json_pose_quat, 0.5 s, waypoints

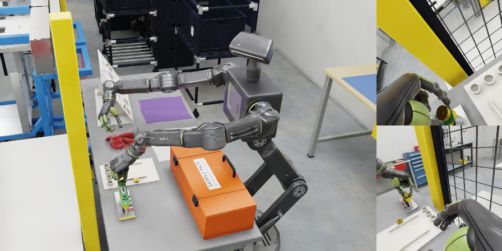R 637 -136 142, -39 64 -66, 79 60 12, 40, tips 15 19 125, 24 74 125, 7 74 125, -10 40 66, -22 39 59. L 657 184 97, -1 -1 -100, -100 -3 1, 6, tips -1 -31 125, 31 -60 126, 7 -45 69, -10 -42 62, -21 -41 56. Base. Camera 758 1541 1257, -23 -80 -55, -97 25 3
{"right": {"position": [0.637, -0.136, 0.142], "rotation": [0.340, -0.383, -0.828, -0.228], "gripper": 0.040, "thumb": [0.015, 0.019, 0.125], "index": [0.024, 0.074, 0.125], "middle": [0.007, 0.074, 0.125], "ring": [-0.010, 0.040, 0.066], "little": [-0.022, 0.039, 0.059]}, "left": {"position": [0.657, 0.184, 0.097], "rotation": [0.005, 0.719, -0.695, 0.001], "gripper": 0.006, "thumb": [-0.001, -0.031, 0.125], "index": [0.031, -0.060, 0.126], "middle": [0.007, -0.045, 0.069], "ring": [-0.010, -0.042, 0.062], "little": [-0.021, -0.041, 0.056]}, "base": [0.000, 0.000, 0.000]}

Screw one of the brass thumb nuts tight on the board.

{"right": {"position": [0.637, -0.137, 0.142], "middle": [0.007, 0.074, 0.126], "ring": [-0.010, 0.040, 0.065], "little": [-0.021, 0.039, 0.059]}, "left": {"position": [0.656, 0.184, 0.097], "gripper": 0.008, "thumb": [0.016, -0.032, 0.123], "index": [0.016, -0.060, 0.124], "little": [-0.021, -0.041, 0.055]}}
